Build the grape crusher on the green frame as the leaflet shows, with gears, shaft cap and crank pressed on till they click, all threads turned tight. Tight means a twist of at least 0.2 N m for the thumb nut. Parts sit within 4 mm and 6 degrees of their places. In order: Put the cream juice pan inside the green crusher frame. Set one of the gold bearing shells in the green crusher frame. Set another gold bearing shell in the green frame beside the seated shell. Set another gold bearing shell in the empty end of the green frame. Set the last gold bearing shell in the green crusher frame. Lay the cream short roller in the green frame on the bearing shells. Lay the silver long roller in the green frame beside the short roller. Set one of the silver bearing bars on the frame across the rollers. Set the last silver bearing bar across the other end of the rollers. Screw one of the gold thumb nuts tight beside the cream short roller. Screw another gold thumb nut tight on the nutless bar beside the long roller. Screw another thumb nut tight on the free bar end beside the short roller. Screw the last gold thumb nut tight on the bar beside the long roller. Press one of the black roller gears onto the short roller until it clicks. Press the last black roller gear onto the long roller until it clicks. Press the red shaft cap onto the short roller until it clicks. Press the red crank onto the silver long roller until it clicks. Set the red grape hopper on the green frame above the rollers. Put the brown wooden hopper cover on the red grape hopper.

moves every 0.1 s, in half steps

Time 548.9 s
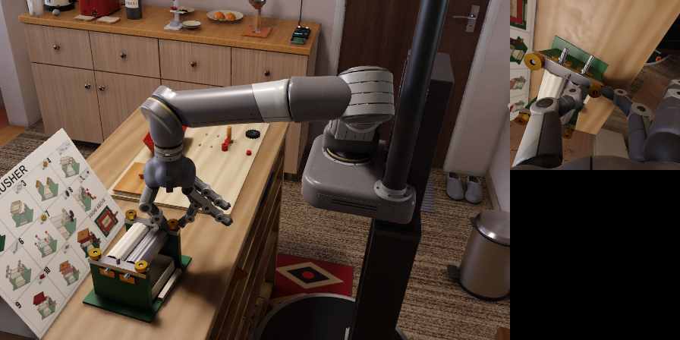C532 R457685483500600500599500512022t500476676i530625657m500521678r470624658e552596467

Rt500498500m500502500
Rt500497500m500503500r500502498
Rt500495500m500505500
Rt500493500i500500501m500506500
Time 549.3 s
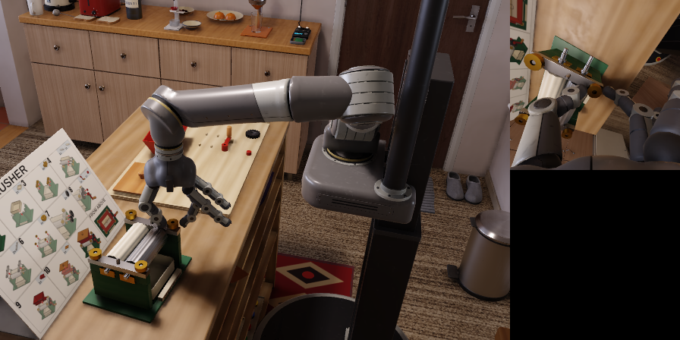C532 R457685484500600500599500512030t500473676i530625656m500526678r470621660e552596467

Rt500493500m500504500
Rt500494500r500504496
Rm500501500
Rt500497500
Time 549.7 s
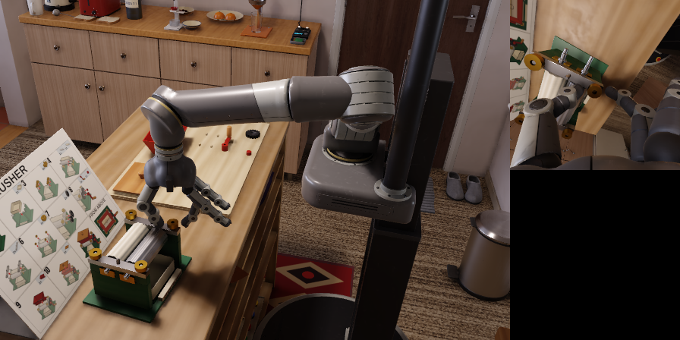C532 R457685483500600500599500512039t500467676i530624658m500529678r470621660e552596467

Rr500503497
R500498500500492500500t500499500
R500496500500466500500t500501500
R499496502500436500500t500502500r500503497e495466525
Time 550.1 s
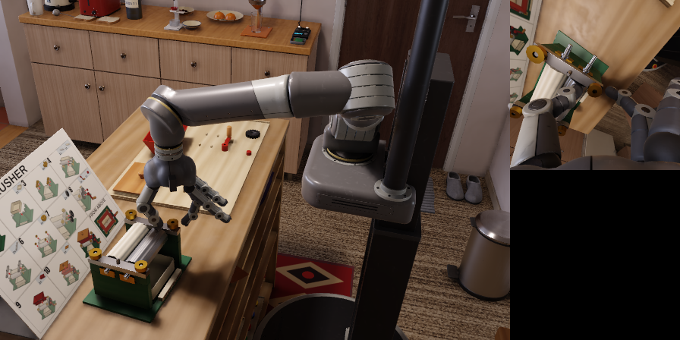C532 R457684483500600500595500531040t500466676i530624658m500529678r470620661e552594468

R499496502500410500500t500503500
R498496499500396500500
R498496499500390500500r500503497
R500498500500388500500
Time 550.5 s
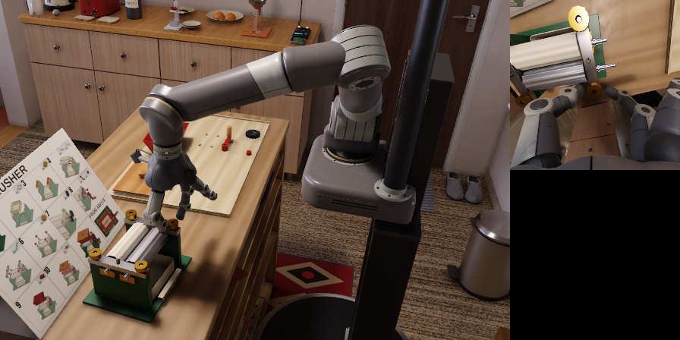C532 R457684483500600500543500590037t500468676i530624658m500529678r470619662e549582478

R500500500500388500500r500503497
R500500500500390500500r500503497
R498498499499390502500r500503497e483464548
R498498499499390502500
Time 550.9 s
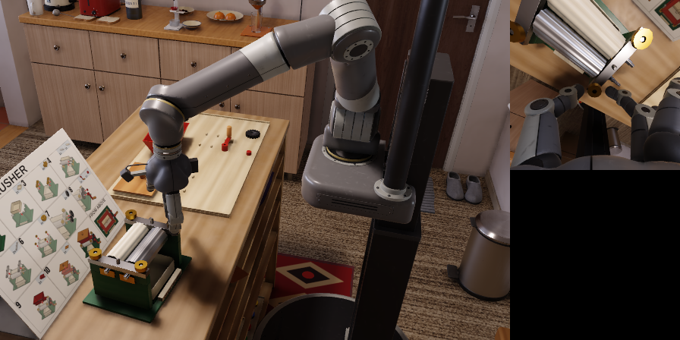C532 R456684483500600500459500591037t500469676i530624658m500529678r470616664e545572490

R500498500500390500500
R499498502500390500500
R499500502500390500500r500506495
R501500498500388500500e484486535
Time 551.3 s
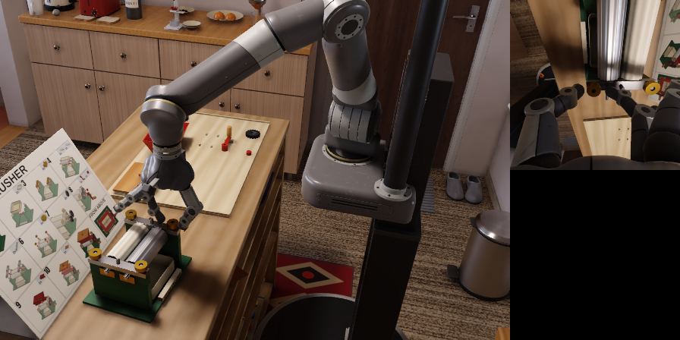C532 R456684483500600500408500539037t500469676i530624658m500529678r470616664e541566501

R499498497500388500500
R501500498500390500500r500505496
R500500500500392500500r500505496
R502500501500394500500r500505496e487492525
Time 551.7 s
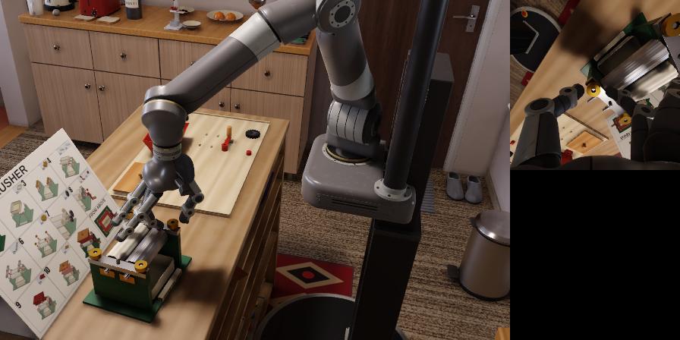C532 R456684483500600500411500455037t500469676i530624658m500529678r470621661e537564508

R501498498500396500500r500504496
R501500498500396500500
R500500500500394500500r500503497
R501500503500394500500e490496522
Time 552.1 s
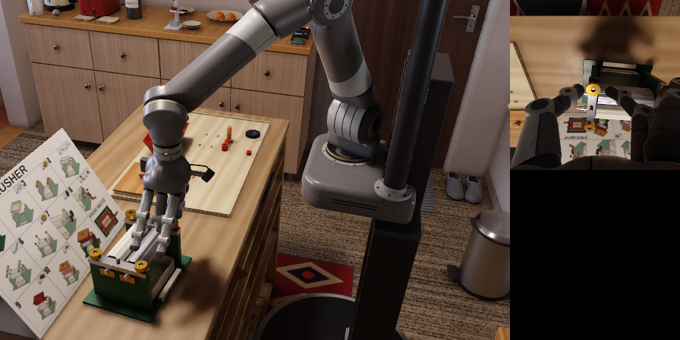C532 R456684483500600500482500402037t500469676i530624658m500529678r470622660e534562514

R502500501500394500500
R503502499500396500500r500504496
R500504500500408500500
R500506500500426500500
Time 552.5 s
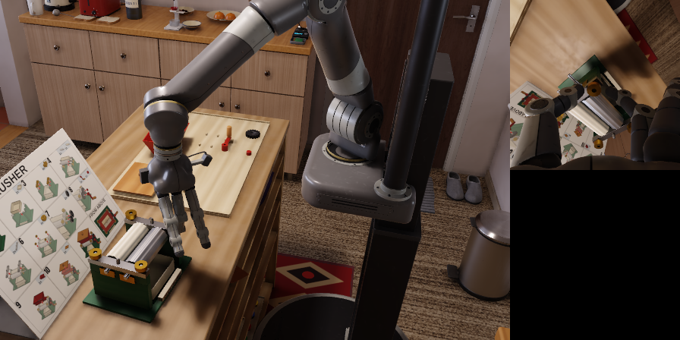C532 R457685483500600500554500416037t500469676i530624658m500529678r470622660e532562519

R500504500500456500500r500503497
R502502501500484500500
Rr500503497
hold
Rt500502500m500498500
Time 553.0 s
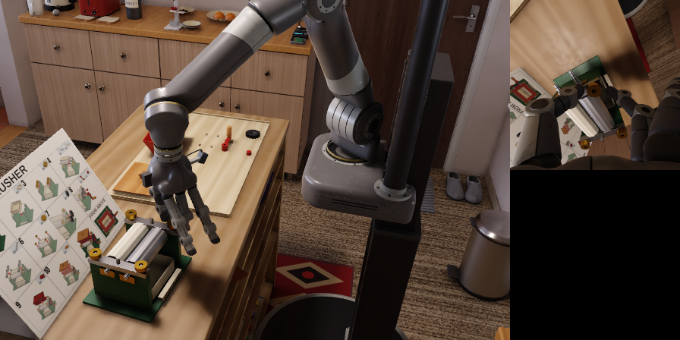C532 R457685483500600500565500424037t500469676i530624658m500529678r470621660e531562520

Rt500504500m500495500
R501498503t500504500
Rt500504500m500495500
R502498501t500504500m500495500
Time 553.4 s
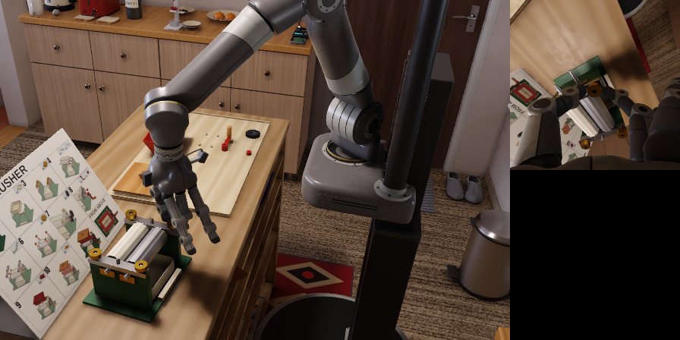C532 R457685483500600500565500424028t500472675i530624658m500524678r470621660e531561520

Rt500504500m500495500
Rt500504500m500495500
Rt500499500m500495500
Rt500505498i500499500m500492497r500503497
Rt500512496i500496503m500482492r500499500
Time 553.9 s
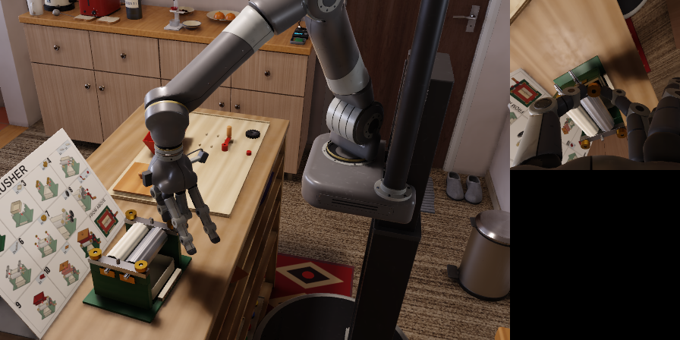C532 R457685483500600500565500424022t500474676i530623658m500519678r470621661e531561520

Rt500519493i500493506m500473487r500496503
Rt500519493i500493505r500494505
Rt500519493i500494504m500473488r500495504
Ri500504497r500504497
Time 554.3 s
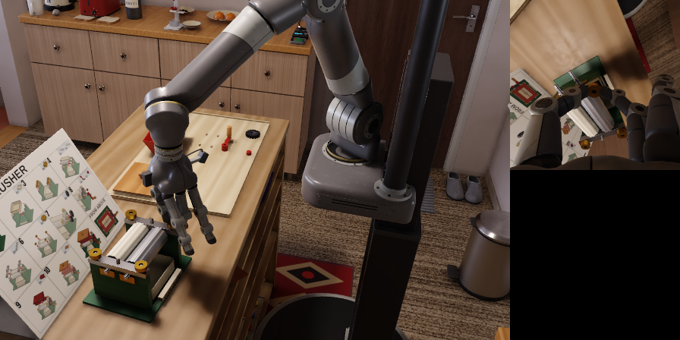C532 R457685483500600500565500424019t500476675i530608670m500518677r470612668e531561520

Ri500505497r500504497
Ri500504497r500504497
Ri500504497r500504497
Ri500506495r500504497
Ri500506495r500504497
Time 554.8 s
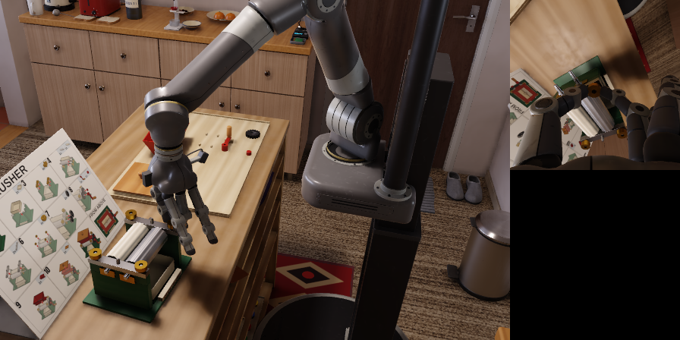C532 R457685483500600500565500424019t500476675i530617664m500518677r470618663e531561520

Ri500504497r500504497
hold
hold
hold
